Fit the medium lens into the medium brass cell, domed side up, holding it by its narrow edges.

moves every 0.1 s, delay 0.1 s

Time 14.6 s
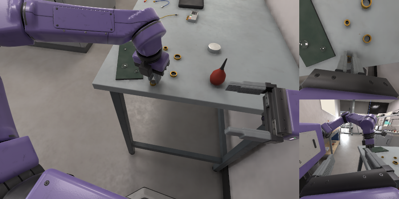C554 R541573298402507521519477596094e594510227 L504604348513597523588500452017e417538314

L500500500500500500515
hold
hold
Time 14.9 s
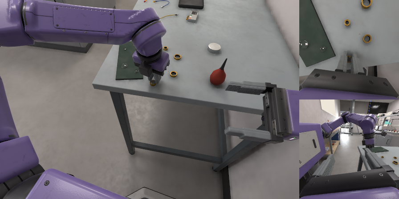C554 R541573298402507521519477596094e594510227 L504604348513597523588500452027e417538314

hold
L500499500
L500496499
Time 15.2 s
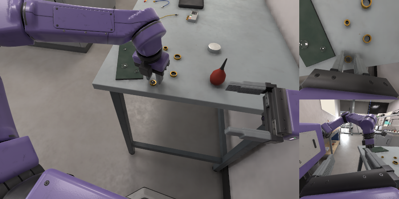C554 R541573298402507521519477596094e594510227 L504604348513597523588500452032e417538314

L500491497
L499484492
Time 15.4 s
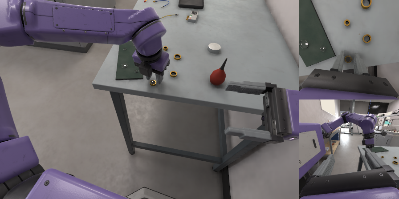C554 R541573298402507521519477596094e594510227 L504603348513597523588500452032e417538314

L499477485
L499471474
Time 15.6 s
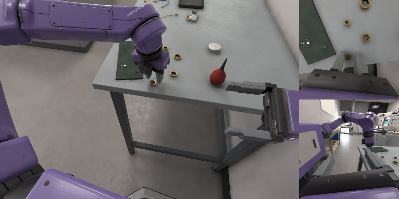C554 R541573298402507521519477596094e594510227 L504601346513597523588500452032e417538313

L499468466
L498470463
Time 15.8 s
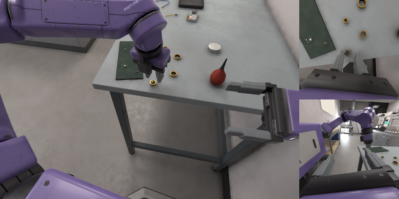C554 R541573298402507521519477596094e594510227 L504596342513596523588500452032e415536311

L498475466
L498483474
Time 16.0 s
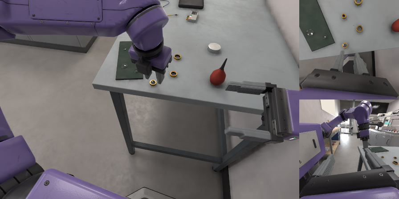C554 R541573298402507521519477596094e594510227 L503590336513596523588500452032e414534309

L499489483
L500495491
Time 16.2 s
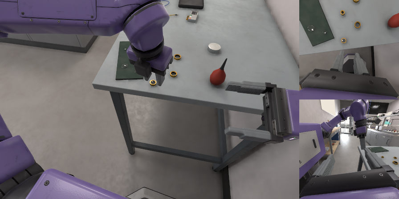C554 R541573298402507521519477596094e594510227 L503587331513596523588500452032e413532307

hold
L500499499
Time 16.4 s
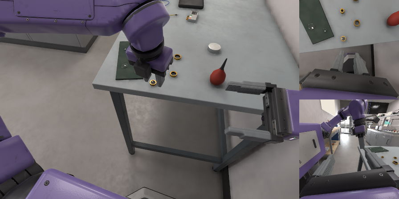C554 R541573298402507521519477596094e594510227 L503587330513596523588500452032e413531307

hold
hold
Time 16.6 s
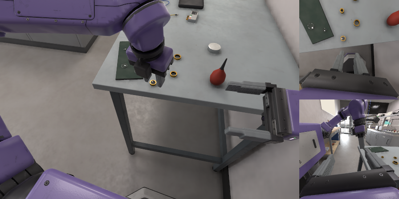C554 R541573298402507521519477596094e594510227 L503586330513597523588500452032e413531307

hold
hold
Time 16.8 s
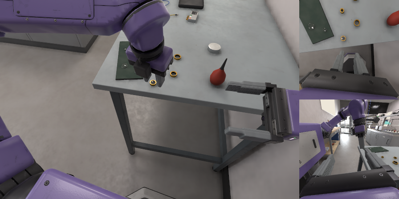C554 R541573298402507521519477596094e594510227 L503586330513597523588500452032e413531307

hold
hold
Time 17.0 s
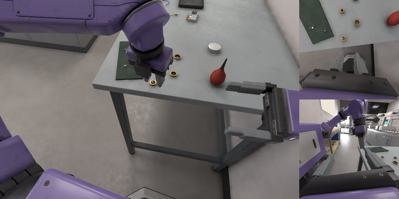C554 R541573298402507521519477596094e594510227 L503586330513597523588500452032e413531307

hold
hold
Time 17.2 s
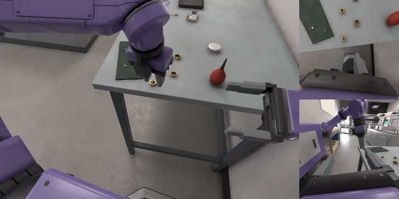C554 R541573298402507521519477596094e594510227 L503586330513597523588500452032e413531307

done
